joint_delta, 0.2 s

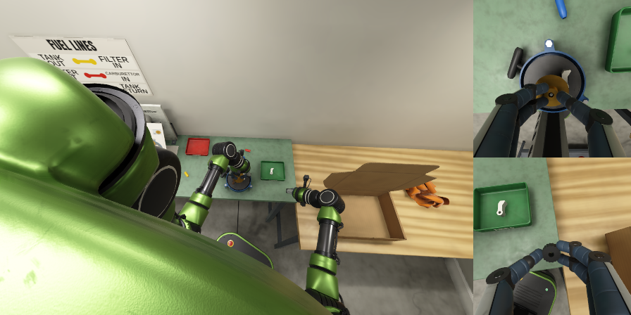R joints -12 -3 90 45 -77 57, 494 -44 74, 43 18 -88, 46 -89 4, 18, tips 0 -21 145, 12 15 146, -12 14 146. L joints 13 -12 104 37 -86 98, 400 229 81, -1 3 -100, 37 -93 -4, 11, tips 0 15 145, 12 -14 147, -12 -12 146. Torso joints 817. Base. Head 33 61. Camera 87 36 954, 40 26 -88, 55 -83 0

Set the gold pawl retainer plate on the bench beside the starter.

R500500500500500500485t500510497i500490496m500491497 L499499516499487510489t500491496i500507498m500506498 B500500500
